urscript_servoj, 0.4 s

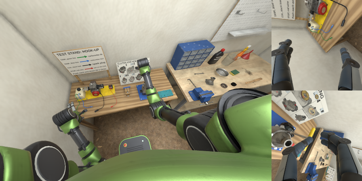R joints -5 25 91 -10 -105 38, 708 -253 1185, 65 -48 -59, 48 -35 81, 21, tips 0 -20 145, 12 19 147, -12 18 147. L joints 26 -15 135 0 -109 0, 424 386 1148, 69 33 -65, -58 -28 -76, 126, tips 0 75 145, 12 -74 147, -12 -74 147. Torso joints 842. Base. Head -12 58. Camera 100 -13 1834, 52 -11 -85, -21 -98 0
servoj([-0.0948, 0.4313, 1.5889, -0.1672, -1.8326, 0.6656]) # right
rq_move(212) # right
set_thumb([0.000, -0.020, 0.145]) # right
set_index([0.012, 0.019, 0.147]) # right
set_middle([-0.012, 0.018, 0.147]) # right
servoj([0.4495, -0.2684, 2.3495, 0.0024, -1.9089, -0.0022]) # left
rq_move(0) # left
set_thumb([0.000, 0.075, 0.145]) # left
set_index([0.012, -0.074, 0.147]) # left
set_middle([-0.012, -0.074, 0.147]) # left
set_torso([0.842])
set_base([0.000, 0.000, 0.0000])
set_head([-0.2080, 1.0136])

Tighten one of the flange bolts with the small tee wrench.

servoj([0.1998, 0.3745, 1.6785, 0.1357, -1.8484, -0.5408]) # right
set_thumb([0.000, -0.019, 0.145]) # right
set_index([0.012, 0.018, 0.147]) # right
set_middle([-0.012, 0.018, 0.146]) # right
servoj([0.4466, -0.2656, 2.3459, 0.0010, -1.9088, 0.0003]) # left
set_base([0.000, 0.000, 0.0001])
